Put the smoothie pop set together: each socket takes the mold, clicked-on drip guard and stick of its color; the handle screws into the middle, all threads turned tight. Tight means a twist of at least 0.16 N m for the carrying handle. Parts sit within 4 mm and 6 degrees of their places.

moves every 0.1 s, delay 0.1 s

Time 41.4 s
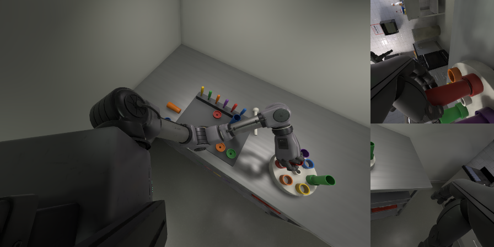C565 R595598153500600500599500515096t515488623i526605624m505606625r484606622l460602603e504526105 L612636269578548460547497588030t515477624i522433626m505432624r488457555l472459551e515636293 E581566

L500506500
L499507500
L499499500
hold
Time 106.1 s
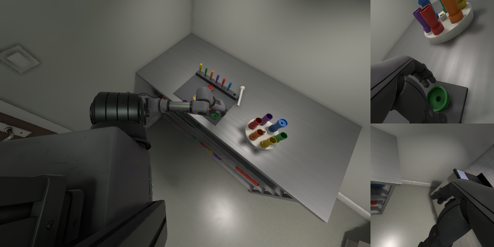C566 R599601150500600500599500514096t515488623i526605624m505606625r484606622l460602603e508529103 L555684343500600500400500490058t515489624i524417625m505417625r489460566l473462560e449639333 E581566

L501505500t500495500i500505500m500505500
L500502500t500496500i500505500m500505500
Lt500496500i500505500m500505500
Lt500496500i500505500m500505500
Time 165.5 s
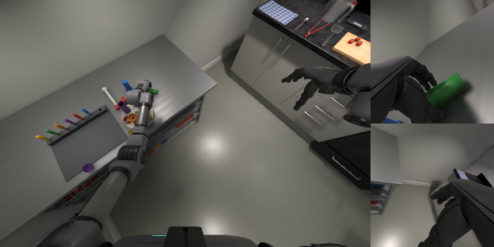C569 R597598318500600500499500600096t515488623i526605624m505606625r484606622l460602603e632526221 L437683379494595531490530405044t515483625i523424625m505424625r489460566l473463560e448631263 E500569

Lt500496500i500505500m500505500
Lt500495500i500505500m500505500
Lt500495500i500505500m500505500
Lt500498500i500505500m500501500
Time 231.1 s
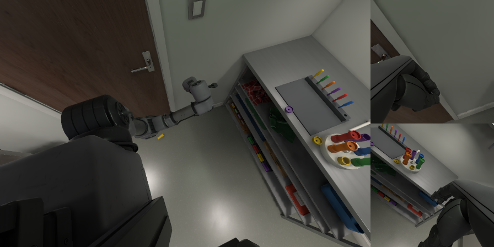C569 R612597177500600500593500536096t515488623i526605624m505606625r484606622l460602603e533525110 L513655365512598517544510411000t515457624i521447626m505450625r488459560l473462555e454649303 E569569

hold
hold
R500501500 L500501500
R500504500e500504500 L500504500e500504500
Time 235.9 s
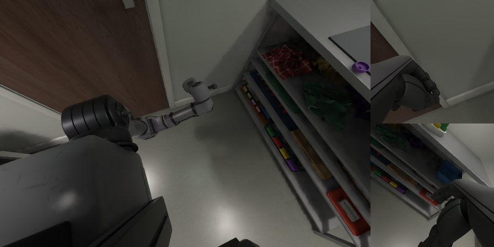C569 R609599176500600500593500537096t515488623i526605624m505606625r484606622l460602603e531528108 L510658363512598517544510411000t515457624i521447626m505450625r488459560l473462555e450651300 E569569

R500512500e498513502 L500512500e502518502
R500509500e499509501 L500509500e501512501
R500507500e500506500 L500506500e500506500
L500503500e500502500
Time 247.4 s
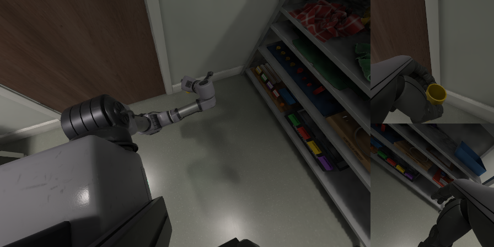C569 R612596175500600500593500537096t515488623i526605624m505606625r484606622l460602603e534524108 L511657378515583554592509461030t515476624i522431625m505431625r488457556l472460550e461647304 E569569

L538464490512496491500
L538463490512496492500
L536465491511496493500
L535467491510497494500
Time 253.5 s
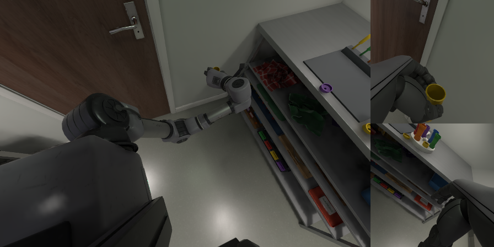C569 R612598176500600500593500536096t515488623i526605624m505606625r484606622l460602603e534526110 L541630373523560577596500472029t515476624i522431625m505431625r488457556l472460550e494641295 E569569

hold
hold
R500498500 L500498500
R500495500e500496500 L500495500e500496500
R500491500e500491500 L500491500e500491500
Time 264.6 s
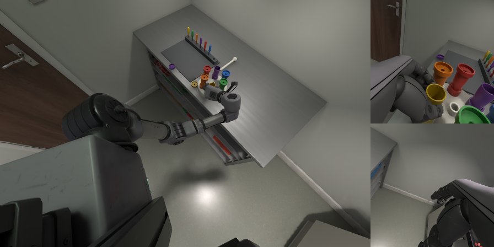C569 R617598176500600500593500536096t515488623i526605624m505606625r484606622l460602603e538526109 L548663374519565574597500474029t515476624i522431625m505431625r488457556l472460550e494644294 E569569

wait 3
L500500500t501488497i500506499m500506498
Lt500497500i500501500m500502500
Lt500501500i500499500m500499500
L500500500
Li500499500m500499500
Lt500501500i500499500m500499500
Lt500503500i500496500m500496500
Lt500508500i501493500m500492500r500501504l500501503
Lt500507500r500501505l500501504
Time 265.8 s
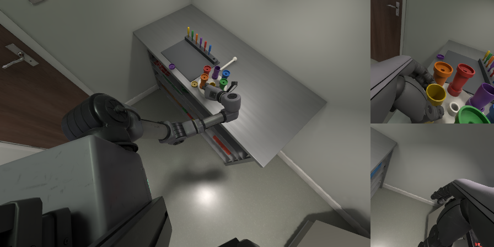C569 R617598176500600500593500536096t515488623i526605624m505606625r484606622l460602603e538526109 L548663374519565574597500474037t515480624i523427625m505427625r488457556l472460550e494644294 E569569

Lt500504500m500496500r500501505l500501505
L499498499t501500500m500501500r500501505l500501505
L499492496t500502500i500497500m500498500r500501505l500501504
L498485493t500502500r500501504l500501503
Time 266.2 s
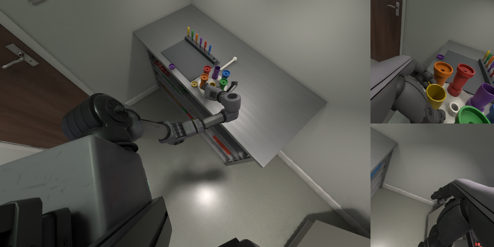C569 R617598176500600500593500536096t515488623i526605624m505606625r484606622l460602603e538526109 L547662374520565574597500474047t515485624i523422625m505422625r489459563l473462557e494644293 E569569

L497479492499500501500l500501502
L495474492498501501500
L493473500495505503500
L489474510492510505500
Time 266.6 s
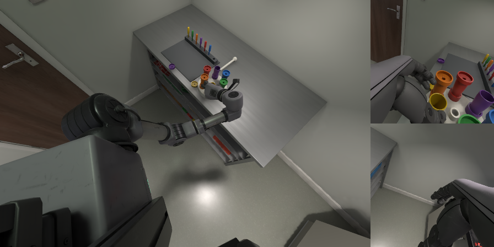C569 R617598176500600500593500536096t515488623i526605624m505606625r484606622l460602603e538526109 L546652371520567572596501472052t515487624i523420625m505420625r489460565l473463559e494645293 E569569

L487479518490512506500
L487485520489513507500
L489490520490513507500
L490492519490514506500
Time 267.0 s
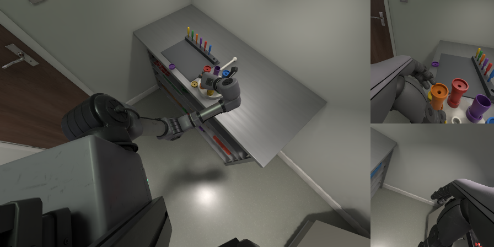C569 R617598176500600500593500536096t515488623i526605624m505606625r484606622l460602603e538526109 L541645378525579556589504455052t515487624i523420625m505420625r489460566l473463559e488644304 E569569

L490493518490514506500
L490494518490514506500
L491496517490514505500
L491497516490515505500
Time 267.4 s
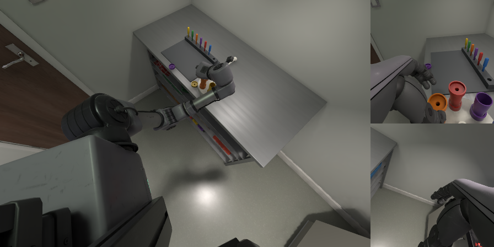C569 R617598176500600500593500536096t515488623i526605624m505606625r484606622l460602603e538526109 L537642385528588538577503436052t515487624i524420625m505420625r489460566l473463559e481641316 E569569

L491497516490515505500
L492498516491515504500
L492499516491516503500
L492500514491516503500
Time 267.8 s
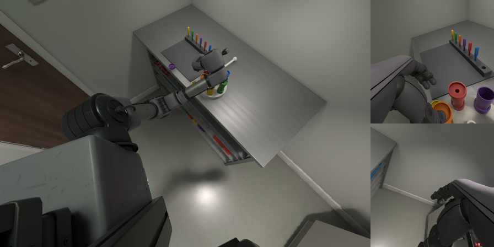C569 R617598176500600500593500536096t515488623i526605624m505606625r484606622l460602603e538526109 L533642391528594518560497420052t515487624i524420625m505420625r489460566l473463559e471636329 E569569

L492500514492516503500
L493502514492516502500
L493503513493516501500
L493503512493517501500
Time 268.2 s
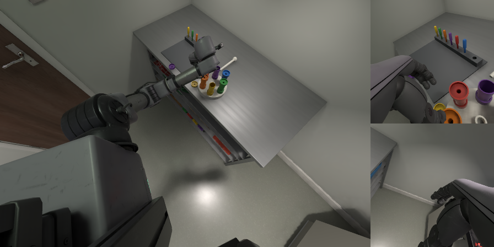C569 R617598176500600500593500536096t515488623i526605624m505606625r484606622l460602603e538526109 L530643397526596499539489409052t515487624i524420625m505420625r489460566l473463559e459627340 E569569

L494504512493517500500
L495506512494517500500
L495508512495518499500
L496509511495518498500
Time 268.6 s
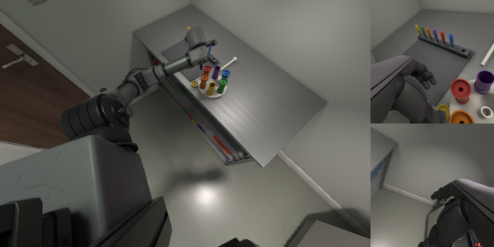C569 R617598176500600500593500536096t515488623i526605624m505606625r484606622l460602603e538526109 L527645401523596483514480403052t515487624i524420625m505420625r489460566l473463559e447616348 E569569

L496510511496517497500
L498511511497517496500
L498513510498517496500
L499516510499518495500
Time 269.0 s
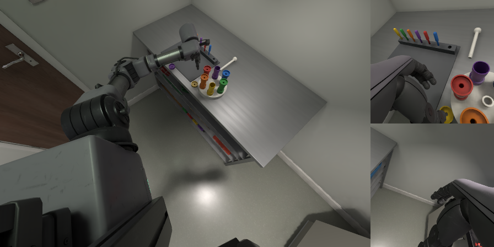C569 R617598176500600500593500536096t515488623i526605624m505606625r484606622l460602603e538526109 L526649406521594472487474404052t515487624i524420625m505420625r489460566l473463559e441609352 E569569

L501517510501517494500
L502519509502516493500
L503523508503516492500
L504525508504516491500
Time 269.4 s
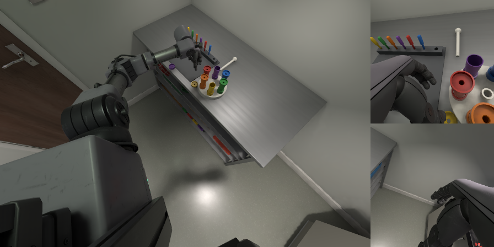C569 R617598176500600500593500536096t515488623i526605624m505606625r484606622l460602603e538526109 L526657409522592467461478411052t515487624i524420625m505420625r489460566l473463559e440609351 E569569

L507528508506515491500
L509532507507514491500
L511537504508512491500
L511538502507509493500
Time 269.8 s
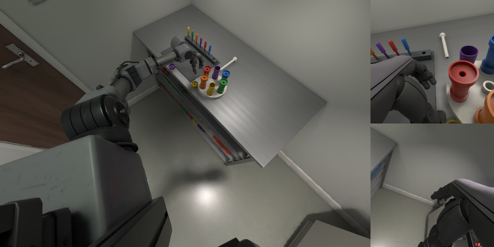C569 R617598176500600500593500536096t515488623i526605624m505606625r484606622l460602603e538526109 L529668412526591469442489419052t515487624i524420625m505420625r489460566l473463559e444615349 E569569

L509531499505505496500
L507521498503502498500
L502511499
hold
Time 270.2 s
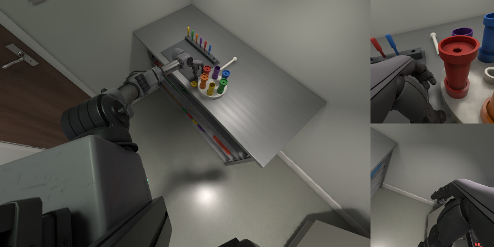C569 R617598176500600500593500536096t515488623i526605624m505606625r484606622l460602603e538526109 L533682412531591473434500425052t515487624i524420625m505420625r489460566l473463559e452623344 E569569

hold
hold
L502500499
L503500498
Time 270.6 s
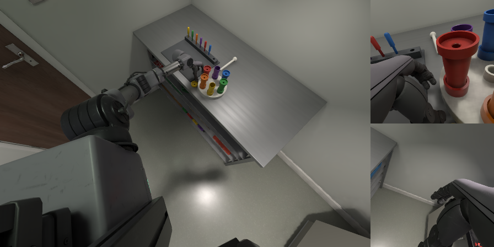C569 R617598176500600500593500536096t515488623i526605624m505606625r484606622l460602603e538526109 L533682412530592474434500425052t515487624i524420625m505420625r489460566l473463559e452623344 E569569

L505499497
L505499497
L505500497
L506501496
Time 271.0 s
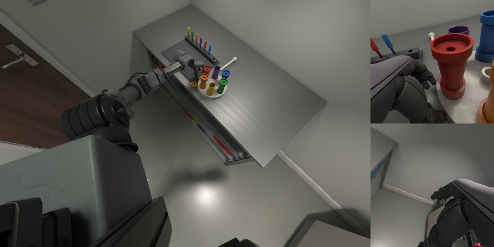C569 R617598176500600500593500536096t515488623i526605624m505606625r484606622l460602603e538526109 L535682411530592474434500425052t515487624i524420625m505420625r489460566l473463559e453624343 E569569

L507500495
L510500493
L513500491t502499500
L515500489t503499500
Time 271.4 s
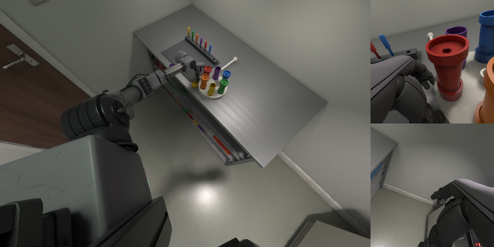C569 R616599176500600500593500536096t515488623i526605624m505606625r484606622l460602603e538526109 L538682410530592474435500424052t512487624i524419625m505420625r489460566l473463559e455625342 E569569

L516501488t504500500
L517501487t505500500
L518501486t506499500
L519501486t507499501
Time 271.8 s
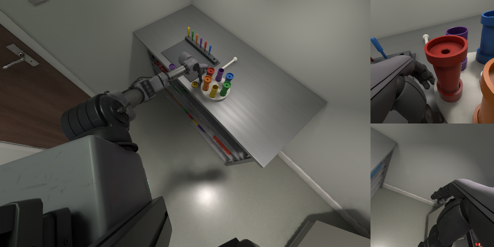C569 R616599176500600500593500536096t515488623i526605624m505606625r484606622l460602603e538526109 L543682406530592474434500425053t511487624i524420625m505420625r489460566l473463559e458627340 E569569

L520501486t508499501
L520501486t509498501
L519501486t510497501
L519501486t511496500
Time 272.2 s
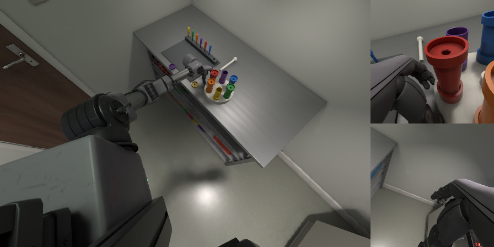C569 R616599176500600500593500536096t515488623i526605624m505606625r484606622l460602603e538526109 L549682402529592474434500425054t511489624i524420625m505420625r489460566l473463559e462630338 E569569

L519501487t511495500
L518501488t506495500i500502500m500501500
L516501489t504491500i500504500m500504500r500500498l500499498
L514500490t504487499i500506499m500506499r500500497l500500497
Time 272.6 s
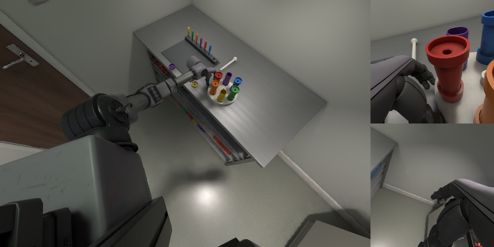C569 R616599176500600500593500536096t515488623i526605624m505606625r484606622l460602603e538526109 L555682398529592474434500425053t511489624i523420625m505421625r489460565l473462559e466632335 E569569

L513501490t504489500i500505500m500504500
L512501491t505491500m500502500r500500497l500500498
L510501493t505495500i500504500m500499500r500500497l500500498
L507501495t505497500i500504500m500501500
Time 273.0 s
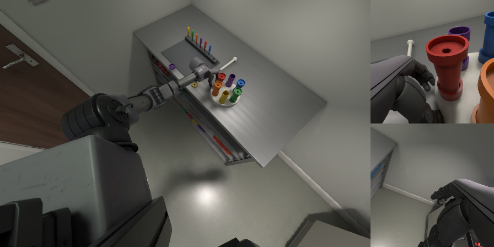C569 R617598176500600500593500536096t515488623i526605624m505606625r484606622l460602603e538526109 L558682396530592474434500425044t511483624i523423625m505425625r489460561l473462556e468633333 E569569

Lt505500500i500499500m500497500r500499499l500499499
Lt505500501
Lt504501501i500498500m500496501r500500501l500499501
Lr500500502l500500502
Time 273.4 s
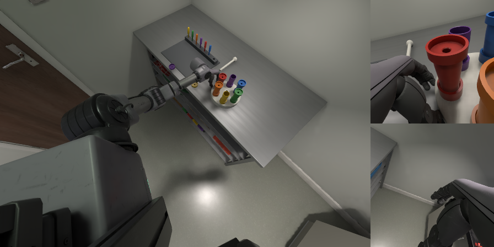C569 R616598176500600500593500536096t515488623i526605624m505606625r484606622l460602603e538526109 L559682395530592474434500425046t511484624i523422625m505422625r488459560l473462555e469633333 E569569

L502500498m500499500
L495498501t505502500i500498500m500498500r500500502l500501502
L486496505501500501500t505505500i500495500m500496500r500501503l500501502
L472493505505501505500t503507500i501494500m500494500r500501504l500501503
L461491503509502509500l500500502
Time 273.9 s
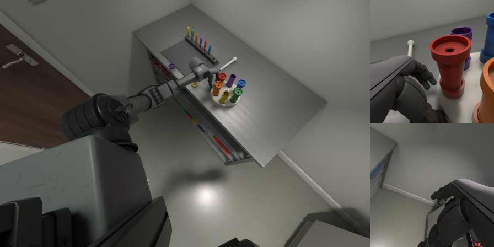C569 R617598176500600500593500536096t515488623i526605624m505606625r484606622l460602603e538526109 L554681397529593475434500425054t515487624i524418626m505418625r489460564l473462558e462632335 E569569

L456492499511503512500
L457492498512503513500
L459492498511503512500t500501500
L461494499510503511500
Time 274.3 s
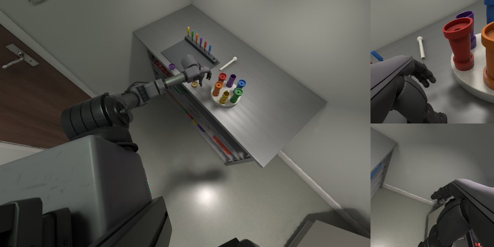C569 R617598176500600500593500536096t515488623i526605624m505606625r484606622l460602603e538526109 L535677397511599491431501428061t515491624i524415625m505415625r489460566l473462559e443628338 E569569

L470499500507503508500
L483504499503502505500
L493503499501500502500
hold
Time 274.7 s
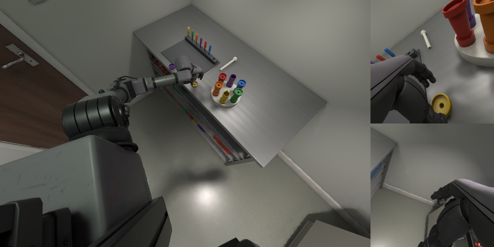C569 R617598176500600500593500536096t515488623i526605624m505606625r484606622l460602603e538526109 L524677397501600499429500430062t515492624i524415625m505415625r489460566l473462559e435624339 E569569

hold
hold
hold
hold
L499505501
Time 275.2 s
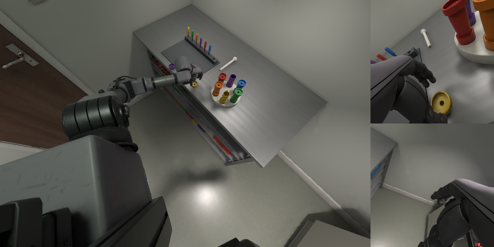C569 R617598176500600500593500536096t515488623i526605624m505606625r484606622l460602603e538526109 L524677397501600500429500430062t515492624i524415625m505415625r489460566l473462559e435624339 E569569

L498510502500501500500
L498514502
L499516501500500501500t500498500i500501500m500502500
L500514500t500495500i500505500m500505500
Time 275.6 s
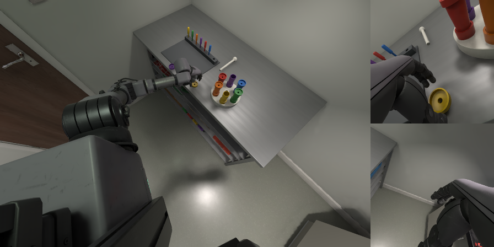C569 R617598176500600500593500536096t515488623i526605624m505606625r484606622l460602603e538526109 L523683398500600499428500430061t515491624i524415625m505415625r489460566l473462559e436627337 E569569

L500510500t500495500
Lt500495500i500505500m500505500
Lt500496500i500505500m500505500
L500500500t500496500i500505500m500505500
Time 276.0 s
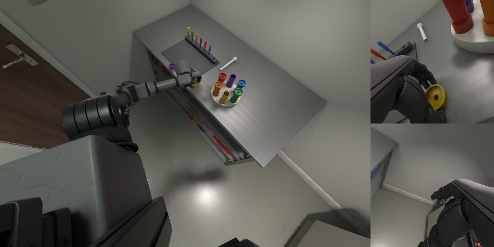C569 R617598176500600500593500536096t515488623i526605624m505606625r484606622l460602603e538526109 L523685398500600500428500430049t515486624i523421625m505421625r489460566l473462559e438628336 E569569

Lt500496500i500505500m500505500
Lt500496500i500505500m500505500
Lt500501500i499505500m500505500
Lt500497500i500501500m500501500
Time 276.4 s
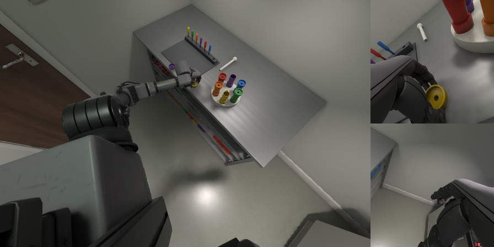C569 R617598176500600500593500536096t515488623i526605624m505606625r484606622l460602603e538526109 L523685398500600500428500430043t515484625i523426626m505426626r489460566l473462559e438628336 E569569

Lt501491499i500502499m500502499r500500498l500500498
Lt501485498i500503499m500503498r500500497
Lt501488498i500505499l500500497
L500499500t501488498i499507499m500506498r500500497
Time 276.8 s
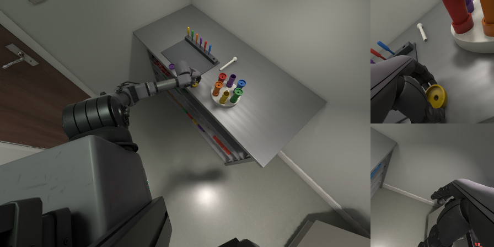C569 R617598176500600500593500536096t515488623i526605624m505606625r484606622l460602603e538526109 L523685398500600500428500430041t515482624i523425625m505425625r489460563l473462557e438629336 E569569

L500492500t501490499r500500497l500500498
L501482499m500506499l500500498
L505470496501499500500t500491499i500506499r500500497l500500498
L511462491500497500500i500505499m500505499l500500498
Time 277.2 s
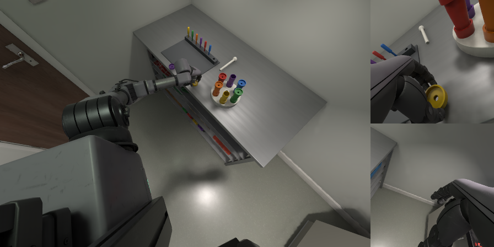C569 R617598176500600500593500536096t515488623i526605624m505606625r484606622l460602603e538526109 L524678397500600500429500430041t515483625i523426625m505426625r489460560l473462555e435625339 E569569

L517460486500497500500r500499497l500499498
L522460481500497500500l500499498
L526465478499496500500r500499498l500499498
L528468476499495500500r500499499
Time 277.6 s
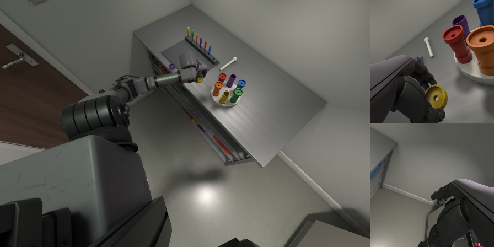C569 R616598176500600500593500536096t515488623i526605624m505606625r484606622l460602603e538526109 L533661389500600500433500426041t514483625i523426625m505426625r488459557l473461552e441626339 E569569

L530471474500496500500
L533474472500496500500m500504499r500499499l500499499
L535479470500496500500
L535484469500496501500
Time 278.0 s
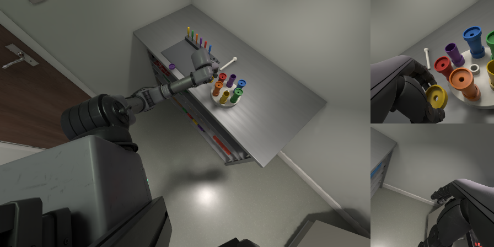C569 R617598176500600500593500536096t515488623i526605624m505606625r484606622l460602603e538526109 L547649377501600500438500421041t514483625i523426625m505426625r488458556l472460551e464637328 E569569

L536490468500496501500
L538495467500496500500
L534504471500497500500
L529511475500497501500
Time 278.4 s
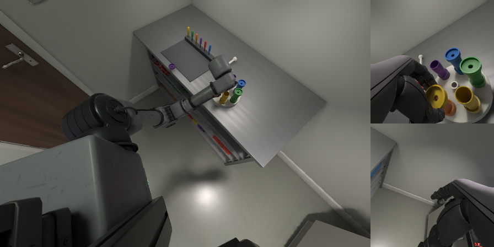C569 R617598176500600500593500536096t515488623i526605624m505606625r484606622l460602603e538526110 L562647364500600500443500418041t514483624i523426625m505426625r488458556l472460551e488642309 E569569

L518514484
L509515492
L502510499
L500504500t502491499i500504500r500499500l500499500
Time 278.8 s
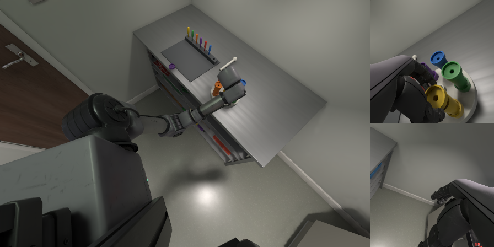C569 R616598176500600500593500536096t515488623i526605624m505606625r484606622l460602603e538526109 L567653359499600500444500417041t514483624i523426625m505426625r488458556l472460551e492643302 E569569

hold
hold
Lt501489498i500506499m500505499
L500502500t501485497i499507498m500507498
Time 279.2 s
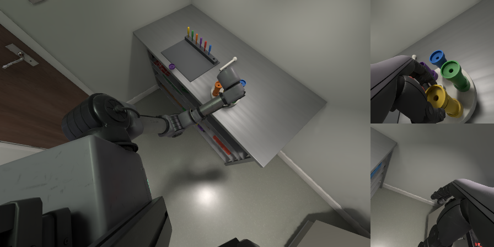C569 R617598176500600500593500536096t515488623i526605624m505606625r484606622l460602603e538526109 L567653359500600500444500417041t515483625i523426626m505426625r488457556l472459551e492643302 E569569

L500504500499500500500
L500505500t501484497i499508498m500508498
L500505500i499508499
L500505499
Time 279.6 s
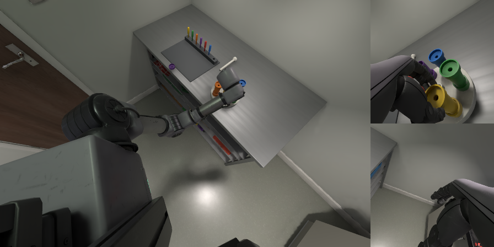C569 R617598176500600500593500536096t515488623i526605624m505606625r484606622l460602603e538526109 L567655359500600499444499417040t515482624i523426625m505426625r488457556l472459551e492643302 E569569

L500505500
L500506500
L500506500
L500507499
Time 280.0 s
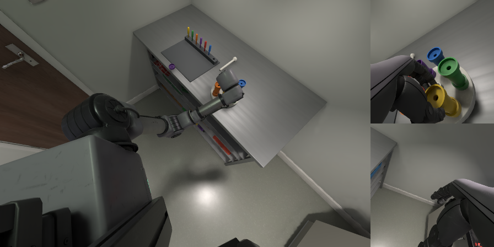C569 R617598176500600500593500536096t515488623i526605624m505606625r484606622l460602603e538526109 L567656359500600499444499417040t515482624i523426625m505426625r488457556l472459551e491644302 E569569

L499500499
hold
L500501500
hold
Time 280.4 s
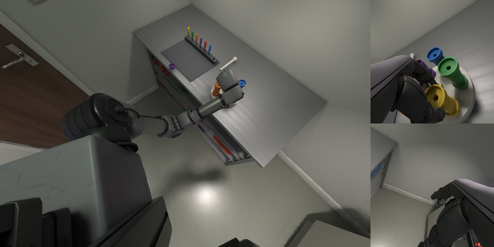C569 R617598176500600500593500536096t515488623i526605624m505606625r484606622l460602603e538526109 L567656359500600499444499417040t515482624i523426625m505426625r488457556l472459551e491644302 E569569

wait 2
Lt500490498i500505499m500505499
Lt500498500i500501500m500501500
Lt500501500i500499500m500499500
hold
Li500499500m500499500
Lt500501500i500499500m500499500
L500500500t500503500i500496500m500496500
hold
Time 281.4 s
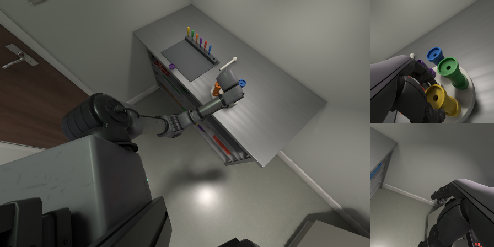C569 R617598176500600500593500536096t515488623i526605624m505606625r484606622l460602603e538526109 L567656359500600499444499417045t515485624i523424625m505424625r488457556l472459551e491644302 E569569

Lr500501502l500501502
Lt500499500r500502506l501502505
L500498500t500501500i500498500m500498500r500503507l501503505
L500494500t500503500i500496500m500496500r500502506l500502505
